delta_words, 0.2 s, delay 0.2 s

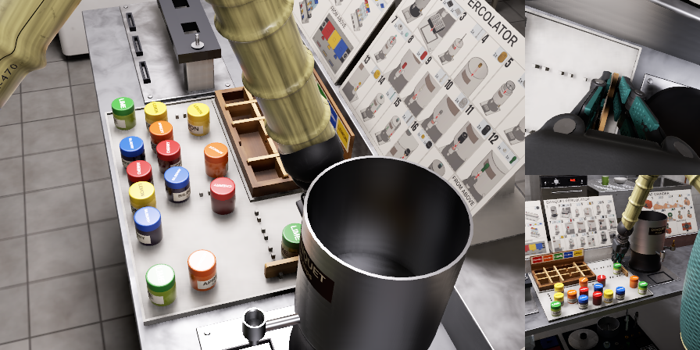R 155 792 669, 33 94 10, 28 0 -96, 16. Camera 842, 2 69 72, 100 -2 0

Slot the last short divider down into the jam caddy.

R right 0 close 16
